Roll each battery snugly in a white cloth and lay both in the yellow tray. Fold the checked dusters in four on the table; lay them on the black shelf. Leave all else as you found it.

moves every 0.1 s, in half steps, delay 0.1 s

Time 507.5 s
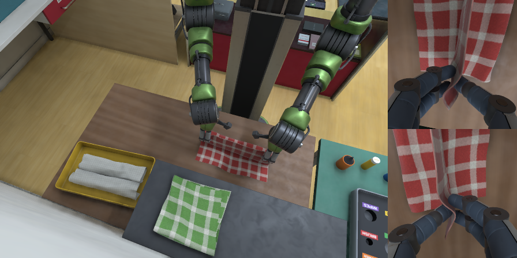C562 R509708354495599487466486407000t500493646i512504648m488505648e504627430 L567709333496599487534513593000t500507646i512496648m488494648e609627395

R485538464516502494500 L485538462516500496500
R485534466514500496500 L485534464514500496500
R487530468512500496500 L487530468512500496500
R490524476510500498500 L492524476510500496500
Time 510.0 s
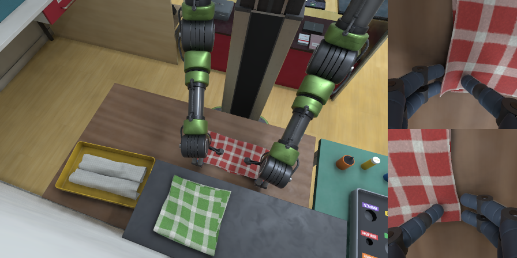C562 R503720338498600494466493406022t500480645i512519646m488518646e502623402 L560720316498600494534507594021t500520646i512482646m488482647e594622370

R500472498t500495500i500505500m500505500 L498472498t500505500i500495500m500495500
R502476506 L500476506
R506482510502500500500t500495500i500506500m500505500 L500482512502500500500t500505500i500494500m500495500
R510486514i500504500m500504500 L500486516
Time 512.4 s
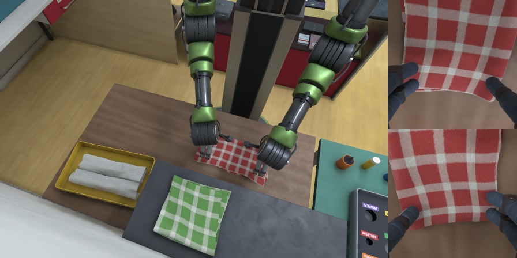C562 R513716351500600500466500406083t500450645i512549647m488549647e504626413 L562717333500600500534500594083t500551646i512451647m488451647e600626382

R504504508 L500504510
hold
hold
hold
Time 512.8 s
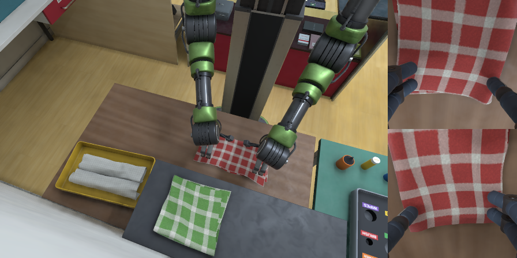C562 R513717352500600501466501406085t500448645i512551647m488550647e504626414 L562717334500600501534499594086t500552646i512449647m488449647e600626383

R500502502 L500500502
R500504502 L500502502
R500508502 L500508500
R500510502 L500510500
R500514502 L498514500
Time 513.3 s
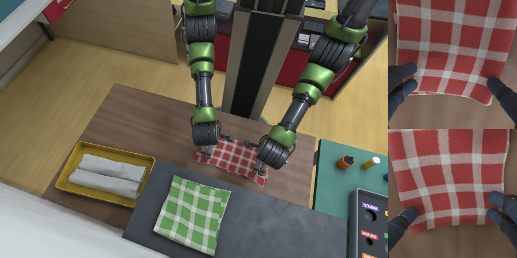C562 R513718352500600501466501406085t500448645i512551647m488551647e504626413 L562718334500600501534499594086t500552646i512449647m488449647e600626382

R500516500 L498516500
R500516500 L498516500
R500516500 L498514500
R500512502 L498512500
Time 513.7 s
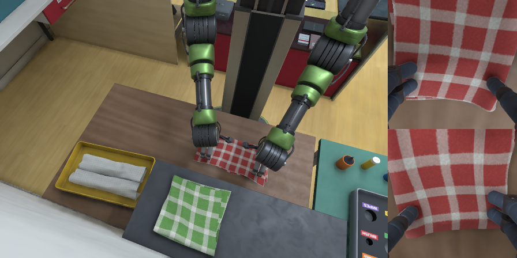C562 R513721352500600501466501406085t500448645i512551647m488551647e504626412 L561721334500600501534499594086t500552646i512449647m488449647e599625381

R500510502 L500508500
L500504500
hold
Ri500501500m500501500
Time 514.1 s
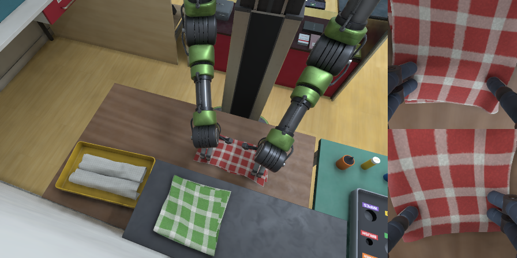C562 R513722352500600501466501406085t500448645i512550647m488550647e505625411 L561722334500600501534499594086t500552646i512449647m488449647e598625380

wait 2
R498502502500498498500 L502502506500496498500i500499500
R498502502500494498500 L502502512500492498500
R498502500502488498500 L504502522500486498500
R498502498502482500500i500502500m500502500 L509502530502480500500m500501499
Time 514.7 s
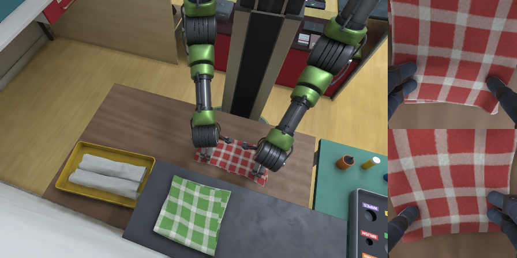C562 R513722352500600500467500406085t500448645i512550647m488550646e504626411 L561722334501600500533500595086t500552646i512449647m488448647e598625380

R498502494502476500500 L511502538502476500500i500501500m500501500
R498502494502472500500 L511502542502472500500t500496500i500504500m500503500
R500502492502470500500 L511502544500470500500t500493500i500507501m500505501
R502502490502468500500 L509502546500470500500t500494500
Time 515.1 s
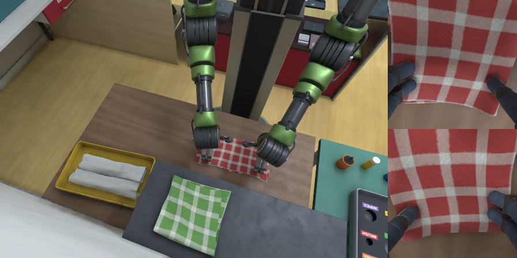C562 R512722351500600500478500402086t500448645i512551646m488551646e505625409 L562722339501600500521500598086t500551646i512448646m488448646e601626385

R502502490502468500500 L509502548502470500500i500505500m500505500
R502502492502468500500 L507502548502470500500i500505500m500504500
R504502492502468500500 L507502548502468500500
R506502490502468500500 L505502548502468500500m500503500
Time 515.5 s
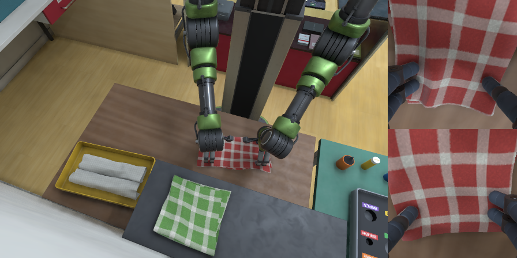C562 R512722349500600500495500400086t500448645i512552646m488551646e506624406 L563722346501600500504500600076t500546646i512452647m488452647e606627391

R506502490502468500500i500500501m500501501 L505502548502468500500
R508502490502468500500 L503502546502468500500m500502500
R508502490502468500500i500499501 L501502546502470500500
R510502490502468500500i500499500 L499502546502470500500
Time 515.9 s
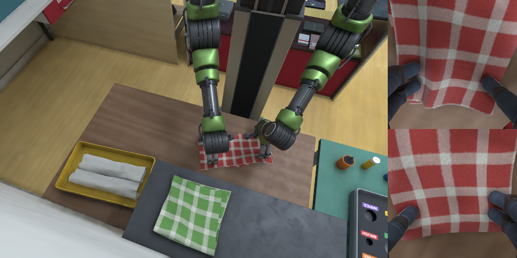C562 R513722347500600500512500401086t500448645i512552647m488551647e507624404 L564722353501600500487500599075t500546646i512453646m488454646e610627398

R510502490502468500500 L499502546502468502500
R512502492502468500500i500499500 L499502544500468502500
R514502492502468500500 L497502544500468500500
R514502492502470500500 L495502544502470500500
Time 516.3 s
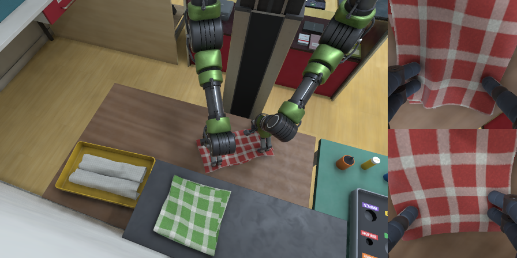C562 R515722345500600500530500404086t500448645i512551647m488551647e508623402 L563722360500600500470500595075t500546646i512454646m488454646e615627404

R514502492502468500500m500501500 L493502544502470500500
R516502492502468500500t500498500i500501500m500503500 L493502542502470502500m500501500
R518502492502468500500i500502500 L491502540502468502500t500502500i500499500m500499500
R518502492502468500500m500504500 L491502540502468502500t500506500i500496500m500496500
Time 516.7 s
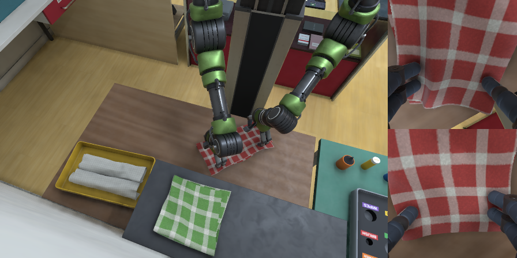C562 R517722343500600500545500411086t500448645i512551647m488551647e510623400 L562722366501600500454500589075t500545646i512454647m488454646e620626408

R518502492502468500500 L489502538500468500500t500508499i500494500m500494500
R520502492500468500500 L489502538500468500500i500495500m500495500
R520502494500468500500t500499500m500503499 L487502538500470502500i500496500m500496500
R522502494500470502500 L487500536502470502500t500502500
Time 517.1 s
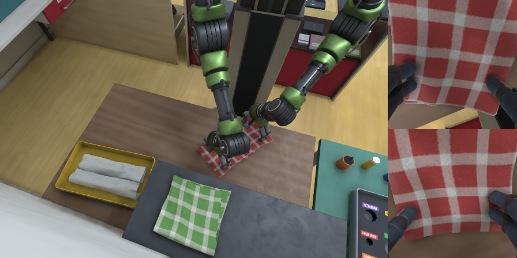C562 R519722341500600500560500420089t500447645i512553647m488553647e512622399 L560723372501600500439501579087t500552645i512448646m488448646e624625411

R522502494502470502500 L485500534502470502500
R522502494502468502500 L483500532502468502500
R524502494502468500500m500501500 L483500530500468502500i500501501m500501501
R524502496500468500500 L481500530500468502500i500502501m500502501
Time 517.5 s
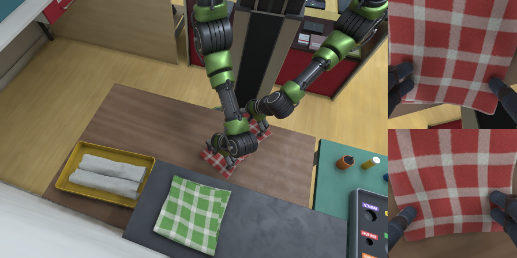C562 R523722340500600500573500431090t500446645i512553647m488554646e514621398 L558723377500600500427500568092t500554645i512445646m488445646e629624412

R524502496500468500500m500500501 L481502528500470502500
R524502498500468502500 L478502526500470502500i500503500
R524500498500468502500m500499501 L478502524500470502500t500496500i500502500
R526500498500470502500m500499500 L478502522502470502500t500492500i500505500m500505500
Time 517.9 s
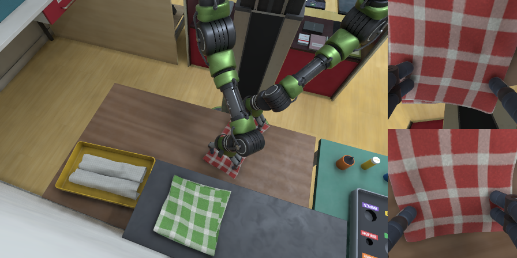C562 R527722339501600500584499445090t500446645i512553647m488554647e516621398 L555722381500600500416500554092t500554645i512445647m488445647e633623411

R524502498502472502500 L480502520502472502500m500506500
R522502498502474502500 L480502518502474502500i500505500
R518502498500478500500 L484502514500480502500t500497500i500505500m500505500
R514502500500484500500 L488502510500484502500m500505500
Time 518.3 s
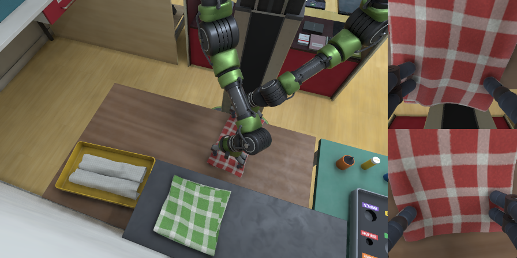C562 R531722338500600500591500459090t500446645i512553647m488553647e518621398 L552723384500600500408500540082t500547645i512448646m488448646e635623408

L492500506
Lt500499500i500504500
Lt500499500
R500500502500498502500
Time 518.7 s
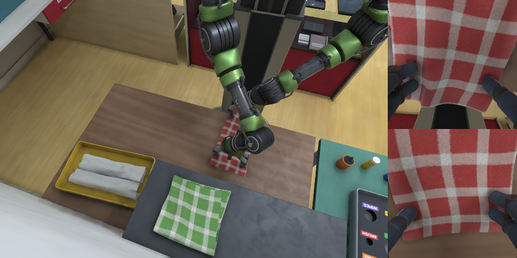C562 R532722337500600500594500465089t500446645i512553647m488552647e518621398 L550722385500600500406500533078t500545645i512451646m488451646e636623407

Lm500502500
L500502502t500499500
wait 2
Lm500502500
Lt500501501i500501501m500501501
Rm500501500 L498502502500500500500t500505501i500498501m500498501
Lt500510500i500494500m500494500
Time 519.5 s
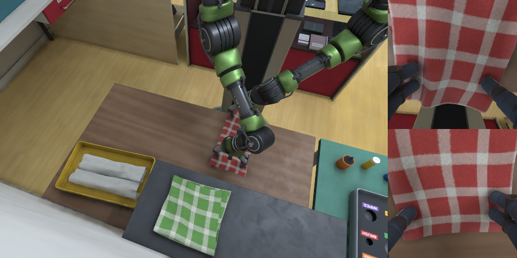C562 R532722337500600500594500466089t500446645i512553647m488552647e518621398 L550723385500600500406500533075t500544645i512452646m488452646e636623407

L500502502t500510499i500493500m500493500
Li500493500m500493500
Lt500504500i500495500m500495500
Li500496500m500496500
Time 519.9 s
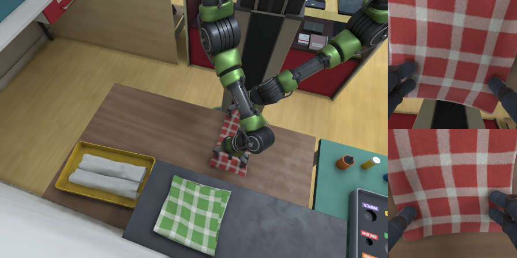C562 R532722337500600500594500466090t500446645i512553647m488553647e518621398 L550722385500600500406500533091t500554645i512447646m488446646e636623407

hold
Ri500500499
Lm500499500
L500500502
R500498504 Li500499500m500501500
R500496504500500500500t500501500i500499500 L500496502t500498500i500502500m500502500
R500490504500500498500i500499501 L500490502500502500500t500492501i500507501m500507501
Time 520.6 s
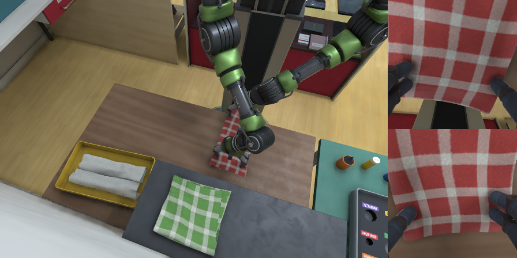C562 R532722337500600500594500466090t500446645i512553646m488553647e518621398 L550722385500600500406500533095t500556646i512444647m488443646e636623407

R498480502500502496500t500503500i500496501m500498500 L502480502498504498500t500484500i500513501m500512501
R496470502498504492500t500507500i500493501m500495500 L502470502498506496500t500476498i500519500m500518500
R494464504496508490500t500513500i500489500m500489500 L502464502498510494500t500478497i500518499m500518499
R490466506496512490500t500501500i500499500m500497500 L502466502496514494500t500509499i500496499m500497499
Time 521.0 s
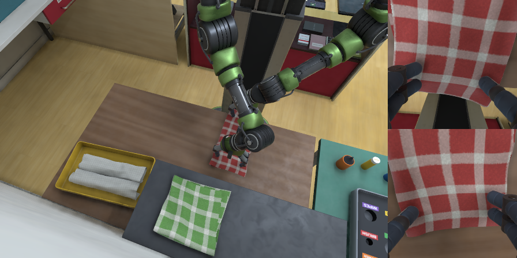C562 R532719337503600499594497465082t500451645i512548647m488550647e517622400 L550719385501600500406501535062t500537645i512458647m488457647e637623407

R484470512496516490500t500499500i500501500m500498500 L506472500496518492500t500515501i500491500m500492500
R476476518498522490500 L512480498494524492500
R465482531498528488500t500501500i500499500m500499500 L520486496492530492500t500502500i500499500m500499500
R457486541498532488500t500501500 L526490494490536494500t500499500i500500499m500501500
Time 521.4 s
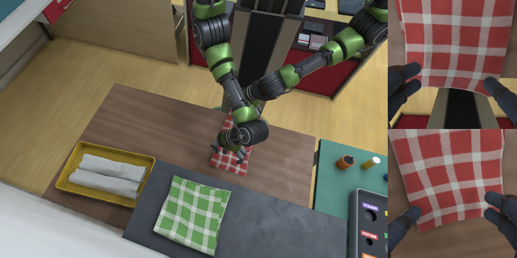C562 R530714339508600497589491456078t500452645i512547647m488547647e513624407 L552715385505600497411506545077t500548646i512453647m488453647e638622407

R451488551500538488500t500502500m500498500 L530492493490540494500t500498500i500501500
R447488559500542488500t500507500i500495500m500494500 L534492491488542494500t500493500i500505500m500505500
R449490563500544488500t500502500i500499500m500499500 L536494491486544496500t500498500i500502500m500501500
R453492565500544488500t500508500i500494500m500494500 L538496491486546496500t500492500i500507500m500506500
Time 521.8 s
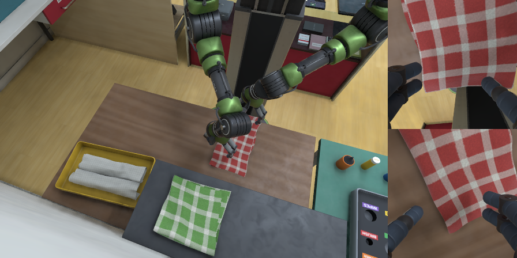C562 R522712347514599494577485438070t500457645i512544647m488543647e507626417 L557713383506599489423512563070t500543645i512456647m488456647e639622409

R465494565500544488500t500501500i500497500m500498500 L536496491486546498500t500499500i500501500m500501500
R477496560498544488500t500504500m500497500 L532496493484546498500t500494500i500504500m500504500
R491496558496542488500t500499500i500499500 L528498496484544498500t500501500i500501500m500502500
R501498558496538486500i500499500 L526500498484542498500
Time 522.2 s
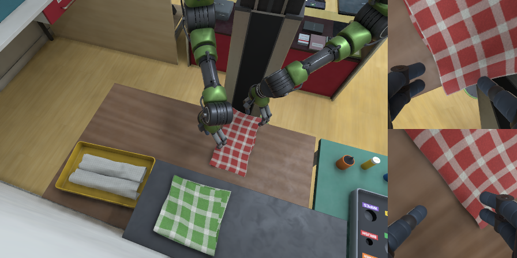C562 R516712357519598489558480421064t500460645i512541647m488541647e504627429 L562713381503598479442519580063t500539646i512460647m488459647e642620411

R511500560494536486500t500499500i500498500m500498500 L526502500484542500500t500501500i500501500
R515500562494536486500t500501500 L526502504484540502500m500501500
R519502566492536486500t500502500 L526502506484540502500t500498500i500502500
R519502572492536486500t500506500i500496500m500496500 L526504510482540504500t500494499i500504499m500504499
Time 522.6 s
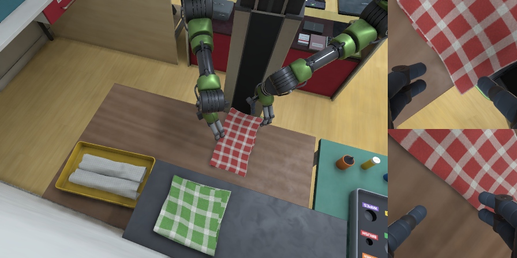C562 R518711366523595481539473412063t500460645i512540647m488539647e502626441 L566713381497596471462526589063t500540646i512460647m488460647e646619412

R521502576490534486500t500502500i500498500m500498500 L526504512482542504500t500498500i500501500m500502500
R523502578488534486500t500506499i500494499m500494499 L526506514482542506500t500494500i500505500m500505500
R523502578486534486500t500499500i500498500m500499500 L522506516482542506500t500501500i500501500m500502500
R523504578486534488500t500499500i500499500 L520508516482540506500t500501500i500501500m500501500
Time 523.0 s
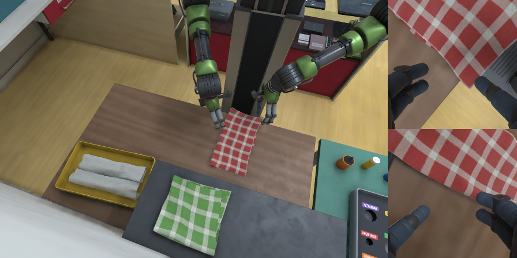C562 R522712378525592471518466408054t500464645i512536646m488535646e500623456 L570714383486592463483534592054t500535645i512464646m488464647e652616411

R523506576484532488500t500499500m500500501 L516508518482540508500t500501500i500501500m500501500
R523508576484530490500 L512510518482540508500
R525510570482528490500t500502500i500498500m500498500 L508510518482536508500t500498500m500502500
R527512560484524492500t500506499i500495499m500496499 L502512518484530508500t500499500m500501500
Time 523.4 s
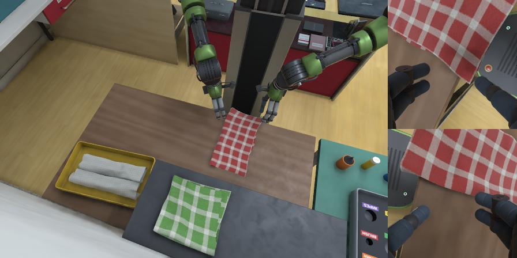C562 R526713390524588458499457410055t500464645i512536647m488535647e494617470 L573715385473587458502544590054t500536645i512465646m488465647e658613406

R529514549484520494500t500501500i500499500m500499499 L498512518486526506500
R529518543486518496500m500499500 L496514516488524506500
R531522535486516496500m500501501 L494516514488522506500i500501500
R533526529486516498500m500501500 L492520514486522508500
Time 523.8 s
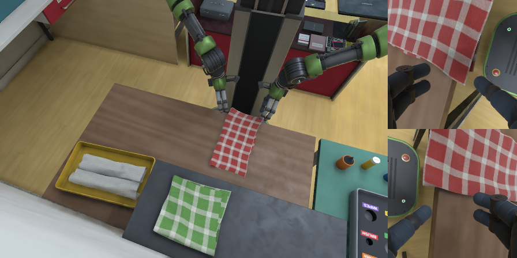C562 R531715398520583447488449415051t500466645i512534646m488533646e476613471 L573717388464582456514551585053t500535645i512465646m488466647e660612395

R534528523484516496500 L488520512486524508500
R538532513484518496500 L484526508486524508500
R540536501484518496500i500499500m500499500 L480530504488524508500
R538534493488514498500 L480530500490520508500t500496500i500503500m500503500
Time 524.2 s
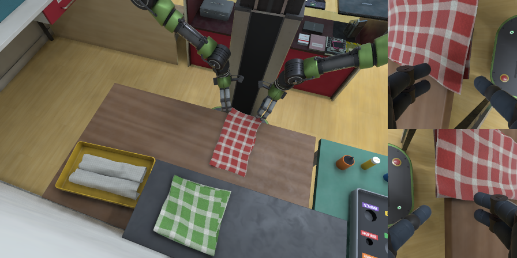C562 R536720401515577438479441422052t500465645i512534646m488534646e460614449 L570721390454577455522558578053t500535645i512466646m488466647e657613385

R530528491490510500500 L482524498492516506500t500499500i500501500m500501500
R518518494494506500500 L488516500494510504500
hold
hold
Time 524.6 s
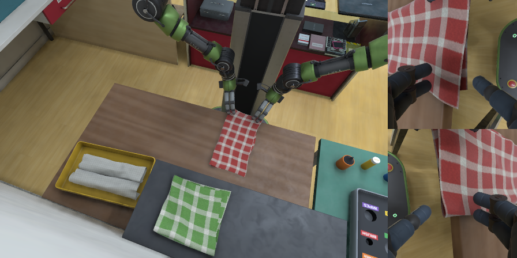C562 R540724399512573433475437426051t500465645i512533646m488533646e464618438 L567725389448573456526563573050t500534645i512467646m488467647e654615385

hold
hold
hold
hold
R500500498i500501500m500501500 L500500498t500501500i500499500m500499500
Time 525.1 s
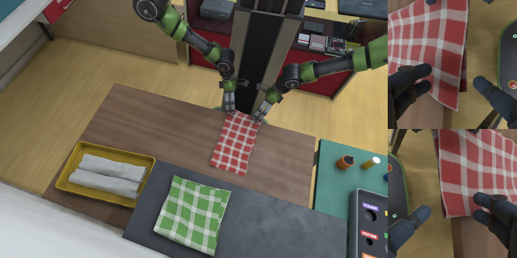C562 R540725399512573433475437426051t500465645i512533646m488533646e464618438 L567725389447573456527563573050t500534645i512467646m488467647e654615385

R500502494500502500500t500498500i500502500m500503500 L498502494t500503500i500497500m500498500
R500506490500502498500 L496504490
R500506486i500503500 L494506486m500497500
R496506482i500502500 L492504482m500498500
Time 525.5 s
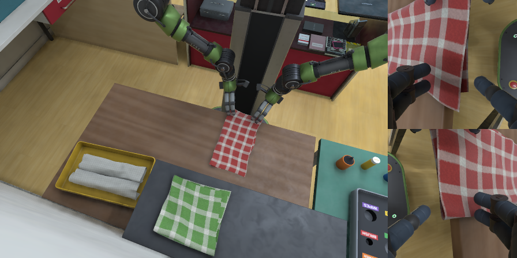C562 R540725398512573433474437427054t500464645i512535646m488535646e465618439 L567725389447573456527563573054t500536645i512465646m488466647e654616387

R494504478 L492502478
R492502474 L492502474
R492500474i500499500 L492502474m500501500
R492500478 L494500478
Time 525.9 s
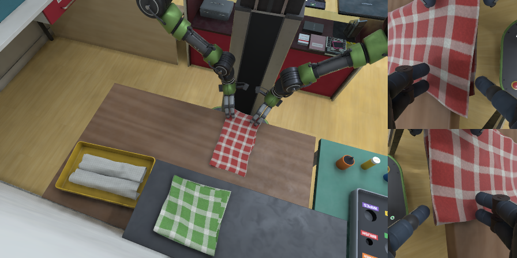C562 R540726395512573433473438427056t500463645i512536646m488536646e467618444 L565726385447573456527563573056t500537645i512464646m488464647e654616396

R496500484t500502500i500497500m500497500 L496500484t500497500i500503500m500503500
R498498492t500504500i500497500 L498496492t500495500m500503500
R500494496t500503500i500497500 L498494496t500497500m500503500
R500492498t500503500i500497500m500497500 L498492498t500497500i500503500m500503500
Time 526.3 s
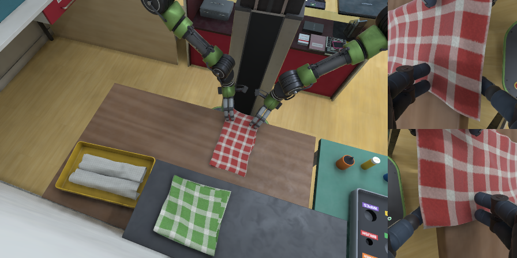C562 R539726392512573433473438427053t500465645i512534646m488534646e470619448 L564726382447573456527563573052t500535645i512466646m488466647e653617402

R498492500t500509498i500492499m500492499 L500492500t500491498i500508499m500508499
R500492502t500502500i500499500m500499500 L500492502t500498500i500501500m500501500
R500492504t500506499i500495499m500495499 L500492504t500493499i500504499m500505499
R502494504t500512497i500490498m500491498 L500494504t500501501i500502501m500502501
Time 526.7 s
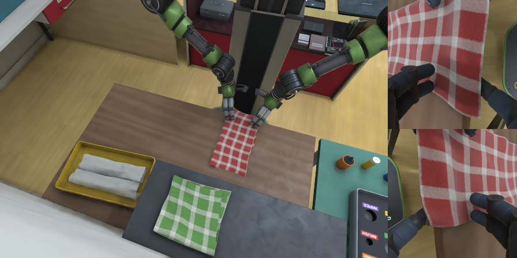C562 R539725392512573433473437427041t500471644i512529646m488529646e469618449 L564725382448573456527563573043t500531645i512471646m488471646e653616402

R502494504t500514497i500489498m500489498 L502494504t500497500i500503500m500503500
R502494506t500497502i500499501m500500501 L502494504t500490498i500508499m500507499
R502494506t500498502i500502502m500502502 L504494506t500495500i500505500m500505500
R502494504t500502501i500500501m500500501 L502494506t500496500m500504500
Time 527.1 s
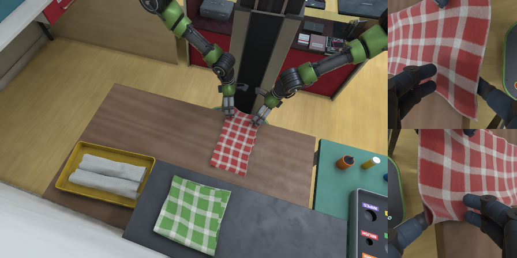C562 R539723392512573433473437427026t500478643i512521645m488521645e468618448 L565723383447573456527563573037t500528645i512474646m488474646e654616401

R502494504t500505499i500497500m500497500 L500494506t500497501i500503501m500503501
R502494506t500506499i500495499m500495499 L500494504t500496500i500504500m500504500
R502494506t500503501i500496501m500496501 L502494506t500496500i500504500m500505500
R502494506i500496501m500497501 Lt500495500i500505500m500505500
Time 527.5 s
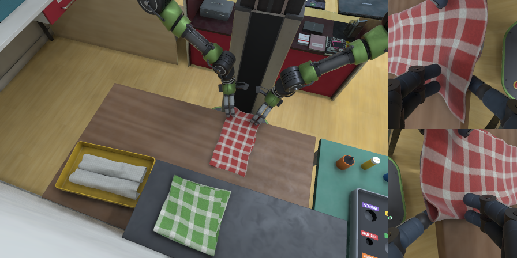C562 R539723393512573433473437427025t500480644i512521646m488522646e467618447 L565723384447573456527563573028t500524645i512479646m488479647e655615399

R502494506t500502501i500497501m500497501 L502496506i500504500m500505500
R502496506t500504500i500495500m500495500 L502496506t500496500i500504500m500505500
R502498506t500505500i500494500m500495500 L502496506t500495500i500505500m500505500
R502498504i500494500m500494500 Lt500495500m500505500
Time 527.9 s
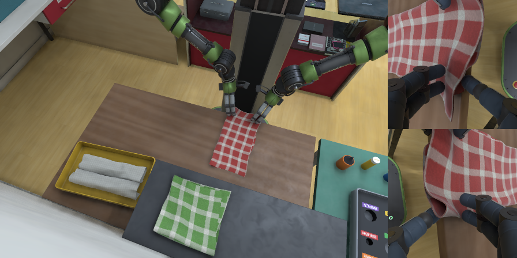C562 R540722394512573433473437427018t500482645i512517647m488518647e465617446 L565722385448573456527563573018t500519645i512484646m488485647e656615397

R502498504t500504500i500494500m500495500 L502498504t500495500i500505500m500505500
R502498504t500505500i500494500m500494500 L502498504t500495500i500505500m500505500
Ri500494499m500494499 L502498504t500495500i500505500m500505500
R500500504t500505500i500494499m500494499 Lt500495500i500505500m500505500
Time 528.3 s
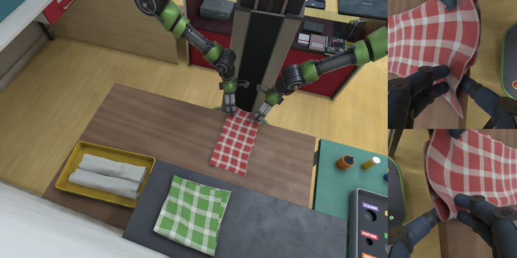C562 R540721395512573433473437427007t500488645i512510647m488512647e465617445 L566722385447573456527563573007t500514645i512489647m488490647e656615395

Rt500505500i500494500m500494500 L500500502t500495500i500505500m500505500
Rt500505500 L500500502t500495500i500505500m500506500
Rt500504500i500494500m500494500 Lt500494500i500506500m500506500
Rt500502499i500494499m500493499 Lt500495499i500506499m500506499
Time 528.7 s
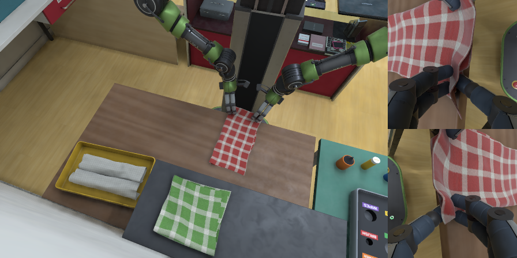C562 R540721395512573433473437427000t500490647i512506648m488508648e465617444 L566721386448573456526563573000t500510646i512493647m488494648e657615394

Rt500510495i500491496m500492496 Lt500493497i500506498m500507497
Rt500519491i500485493m500486493 Lt500484492i500512494m500514493
Rt500527486i500480489m500481490 Lt500477488i500518491m500520490
Lt500475486i500519490m500521489
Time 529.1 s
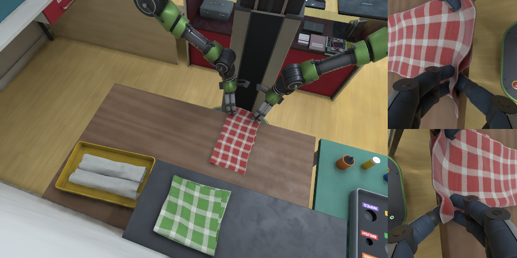C562 R540721395512573433473437427000t500489647i512505648m488506647e465617444 L566721386447573456527563573000t500509647i512495648m488494648e656615394

hold
hold
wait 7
L500498502
Lt500479488i500516491m500519490
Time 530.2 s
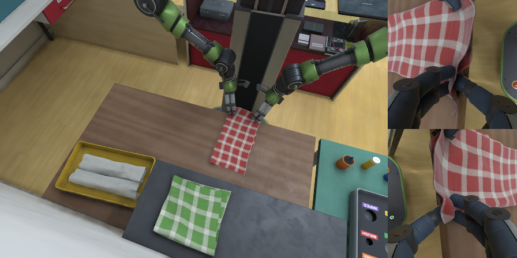C562 R540721395512573433473437427000t500490647i512505648m488506648e465617444 L566721386447573456527563573000t500508646i512495647m488495648e657615394

L500498504t500488493i500507495m500509494
Lt500501498i500496499m500497498
L502498504t500506500i500491500m500492499
L502498506i500492500
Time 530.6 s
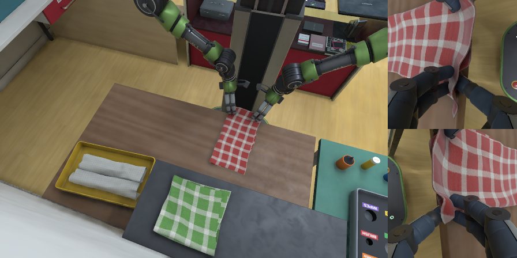C562 R540721395512573433473437427000t500490647i512505648m488506648e465617444 L566721386448573456526563573000t500509645i512493646m488493647e657615393

L502500506t500509501i500491500m500491500
L500502506t500507500i500493500m500493500
L502504508m500494500
L502504508t500505500i500494500m500494500
